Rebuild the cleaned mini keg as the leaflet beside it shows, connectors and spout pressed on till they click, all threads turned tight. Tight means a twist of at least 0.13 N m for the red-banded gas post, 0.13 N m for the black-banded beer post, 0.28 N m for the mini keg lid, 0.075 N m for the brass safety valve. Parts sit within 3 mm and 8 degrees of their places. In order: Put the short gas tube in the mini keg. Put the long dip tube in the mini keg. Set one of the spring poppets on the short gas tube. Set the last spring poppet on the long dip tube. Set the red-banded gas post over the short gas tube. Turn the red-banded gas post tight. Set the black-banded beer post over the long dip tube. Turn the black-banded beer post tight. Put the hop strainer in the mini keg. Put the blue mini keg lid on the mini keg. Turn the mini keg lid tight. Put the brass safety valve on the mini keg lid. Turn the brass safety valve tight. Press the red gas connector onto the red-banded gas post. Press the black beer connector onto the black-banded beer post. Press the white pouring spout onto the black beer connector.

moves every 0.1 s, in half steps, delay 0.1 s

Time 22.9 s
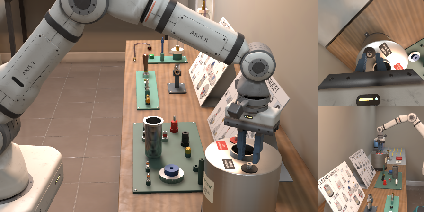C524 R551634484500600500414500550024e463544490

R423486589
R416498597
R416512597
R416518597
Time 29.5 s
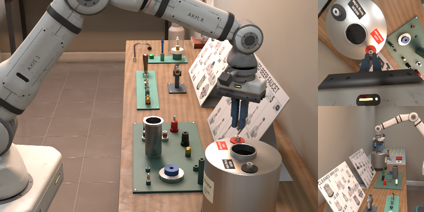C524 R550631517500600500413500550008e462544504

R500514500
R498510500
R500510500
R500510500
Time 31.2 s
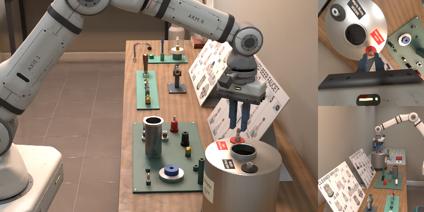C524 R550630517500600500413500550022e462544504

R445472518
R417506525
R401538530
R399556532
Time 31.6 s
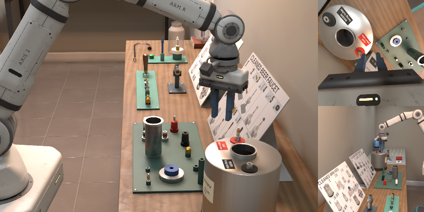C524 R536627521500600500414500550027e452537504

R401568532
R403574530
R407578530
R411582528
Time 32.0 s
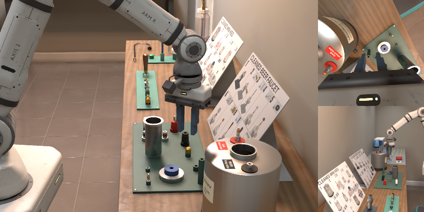C524 R516642527500600500414500550027e442532506

R415588527
R419590525
R431586523
R447576516
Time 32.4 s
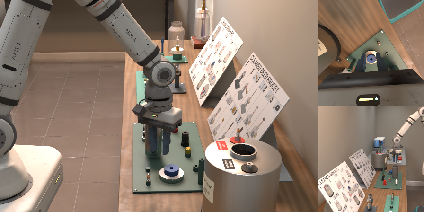C524 R497663533500600500414501550027e441532511

R466558509
R484536505
R496516502
hold
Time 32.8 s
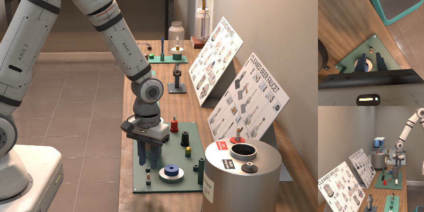C524 R492671534500600500414500550027e445535514

hold
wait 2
R500514500
R500530500
R500538500
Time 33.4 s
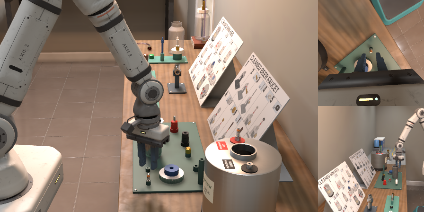C524 R492672534500600500414500550027e446535515

R500536500
R498530500
R498524500
R500512500
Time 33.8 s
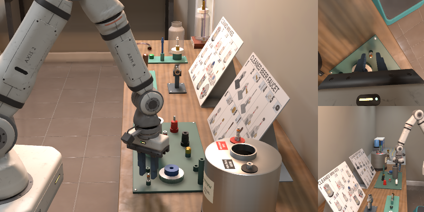C524 R492680534500600500414500550027e452539517

hold
hold
R500500500500500500481
hold
hold
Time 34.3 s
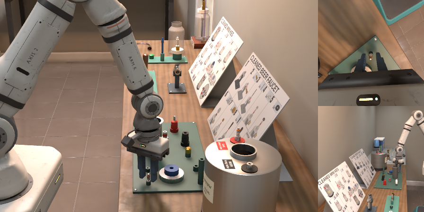C524 R492682534500600500414500550027e453540518

hold
hold
hold
R500494500
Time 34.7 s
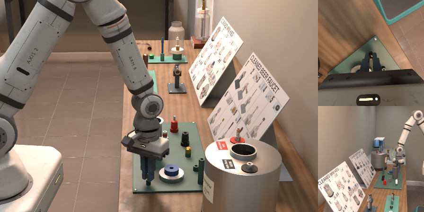C524 R492682534500600500414500550008e453540518

R500486498500500500497
R500478498
R500476500
R500480500
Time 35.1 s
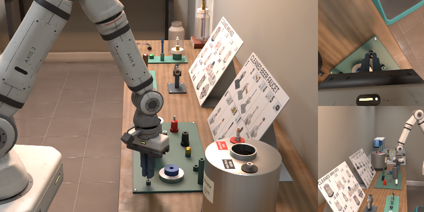C524 R492678534500600500414500550008e451539517

hold
hold
R500500500
hold
R500486500
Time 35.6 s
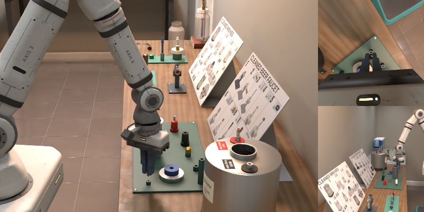C524 R492677534500600500414500550008e449537516

R502464498
R510434492
R521410481
R535400471
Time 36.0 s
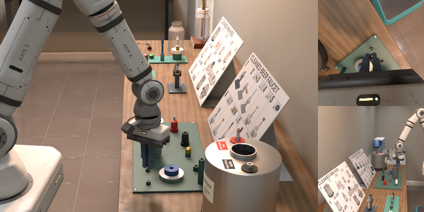C524 R493669533500600500414500550008e444534513

R546400460
R558408450
R568418441
R574430435
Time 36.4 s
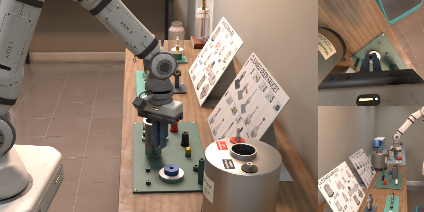C524 R502649526500600500414500550008e435529505

R577436433
R579444431
R583452427
R585460425
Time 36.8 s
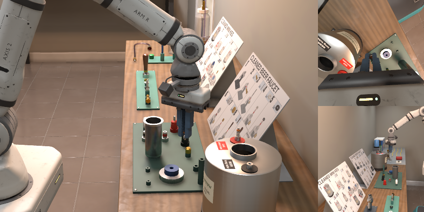C524 R518635512500600500413500550008e438530501

R587466425
R589474424
R589484422
R581496429
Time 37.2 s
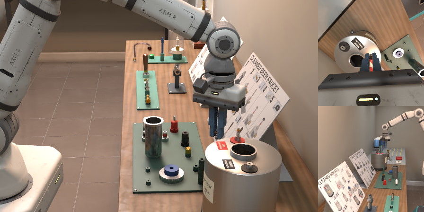C524 R536627496500600501413499550008e450535495

R568510441
R544518460
R523520479
R508512494
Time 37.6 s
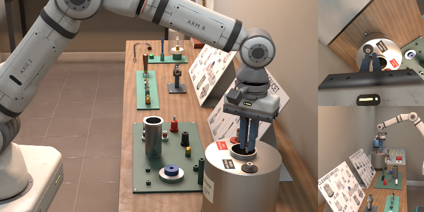C524 R551629484499600501413499550008e462544490

hold
hold
hold
R500508500
R500516500
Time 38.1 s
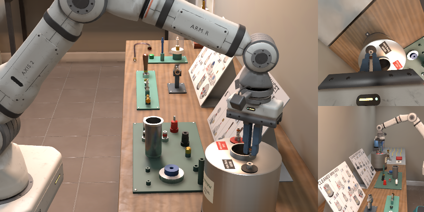C524 R552630483500600500413500550008e463544490

R500518500
R500512500
R500510500
R500510500
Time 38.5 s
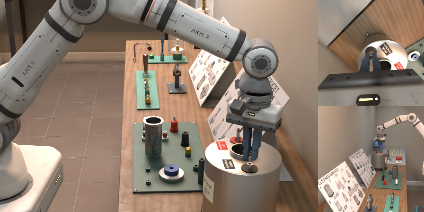C524 R552633483500600500413500550008e464545490

R500510500
R500508500
hold
hold
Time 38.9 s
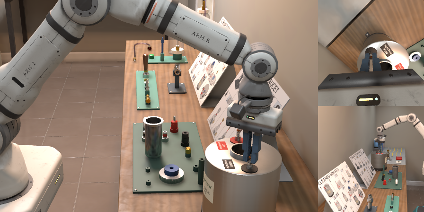C524 R552636483500600500413500550008e465546490

hold
R498500500500500500510
hold
hold
hold
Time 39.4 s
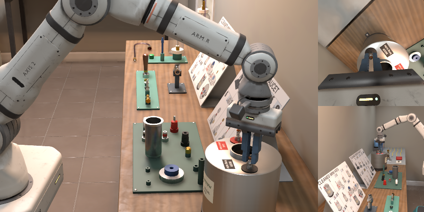C524 R552636483500600500413500550015e465546490

hold
hold
R500484500
R500458500
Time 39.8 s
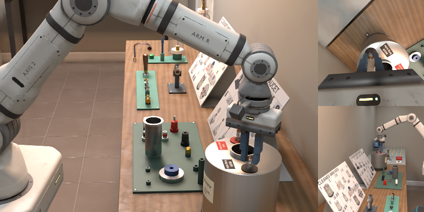C524 R552636483500600500413500550018e465546490

R493440516500500500516
R482440543
R471454575
R460474602
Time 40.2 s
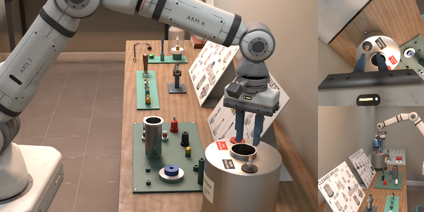C524 R550624488500600500413500550033e461542492

R454492616
R451504620
R451514620
R453520620
